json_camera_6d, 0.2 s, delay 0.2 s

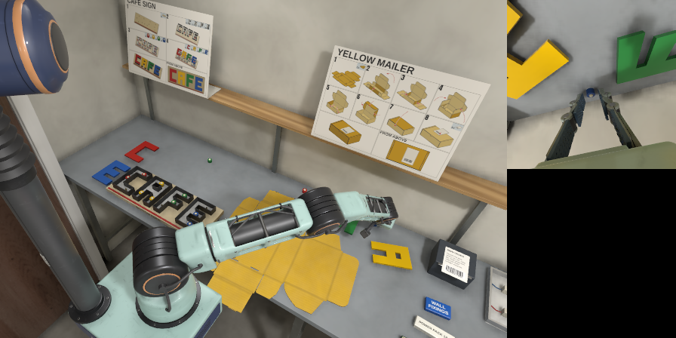R 472 202 1243, 26 28 92, -86 -38 35, 33. Base. Camera 1760, 5 -75 -66
{"arm": {"position": [0.472, 0.202, 1.243], "rotation": [-0.445, 0.885, -0.138, -0.856, -0.376, 0.354], "gripper": 0.033}, "base": [0.000, 0.000, 0.000]}

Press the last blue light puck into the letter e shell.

{"arm": {"position": [0.474, 0.204, 1.250], "rotation": [-0.444, 0.886, -0.136, -0.856, -0.375, 0.357], "gripper": 0.033}, "base": [0.000, 0.000, 0.000]}
